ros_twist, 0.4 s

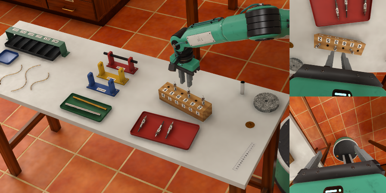R 491 97 267, 0 0 -100, 0 -100 0, 110. L 426 597 131, 0 0 -100, 100 -2 0, 24. Camera -501 1694 1398, 54 -50 -68, -75 -65 -12

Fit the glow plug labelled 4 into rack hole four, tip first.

right_twist: {linear: {x: 0.001, y: 0.001, z: 0.000}, angular: {x: 0.00, y: 0.00, z: 0.00}}
right_gripper: {position: 0.110}
left_twist: {linear: {x: -0.017, y: 0.002, z: -0.020}, angular: {x: 0.00, y: 0.00, z: 0.00}}
left_gripper: {position: 0.024}
